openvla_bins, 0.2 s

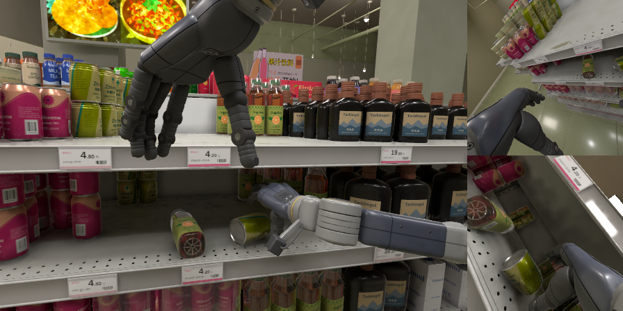R 76 147 651, -11 56 82, -55 -73 42, 88, tips 15 -5 124, 21 98 126, 4 98 126, -12 99 121, -28 99 105. L -36 -5 274, -2 99 12, 85 8 -52, 96, tips 15 12 123, 21 -106 124, 4 -106 125, -13 -107 122, -28 -104 102. Camera 299, 2 -99 -13

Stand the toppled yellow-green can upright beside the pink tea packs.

127 127 129 108 115 141 234 128 128 128 128 128 128 128 128 128 128 128 128 128 128 128 128 128 128 128 128 128 255 128 128 128 128 128 128 128 128 128 128 128 128 128 128 128
